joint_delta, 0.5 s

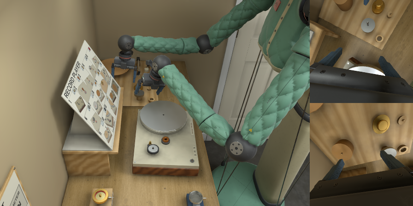R joints 29 20 -28 86 37 -95 119, 831 -191 933, 8 16 -98, -100 5 -7, 110. L joints 24 18 -46 107 25 -87 -22, 690 -33 962, 30 -23 -93, -92 -32 -22, 110. Torso joints 943. Base. Camera 662 1109 1790, -1 -79 -62, -100 -2 4

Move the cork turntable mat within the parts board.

R500500501499501501499500 L501499499499500500500500 B502493476
